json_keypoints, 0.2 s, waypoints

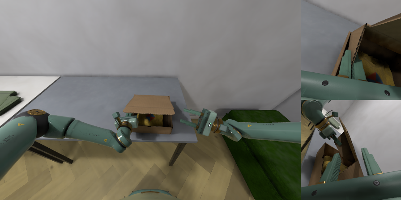R 416 -162 230, 32 95 6, 52 -23 82, 45. L 511 120 142, 97 -1 -26, 3 -99 16, 3. Base. Head 0 45. Camera 133 0 620, 71 0 -71, 0 -100 0
{"right": {"points": [377.4, -275.3, 222.6, 398.9, -154.4, 202.8, 432.7, -169.2, 256.5]}, "left": {"points": [395.2, 121.7, 173.4, 511.4, 108.9, 144.1, 510.8, 131.7, 140.5]}, "base": [0.0, 0.0, 0.000], "head": [-0.001, 0.786]}

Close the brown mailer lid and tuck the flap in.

{"right": {"points": [396.4, -276.5, 240.4, 397.9, -156.7, 207.0, 425.5, -158.3, 266.0]}, "left": {"points": [396.2, 121.0, 173.8, 512.3, 108.6, 143.7, 511.2, 133.5, 139.8]}, "base": [0.3, 0.0, 0.001], "head": [0.013, 0.781]}
